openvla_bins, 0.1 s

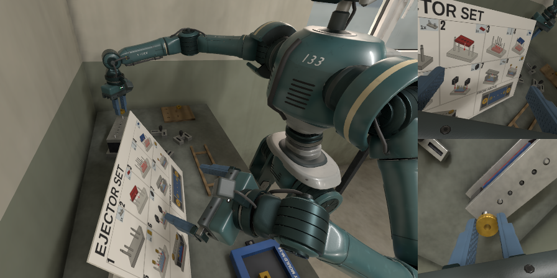R -369 -120 891, -7 81 58, -40 51 -76, 26. L -36 105 417, -75 -5 66, 51 -68 53, 110. Base. Camera 1424, 7 -81 -58

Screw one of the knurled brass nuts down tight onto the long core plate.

128 128 129 128 128 128 0 128 128 128 128 128 128 255 128 128 128
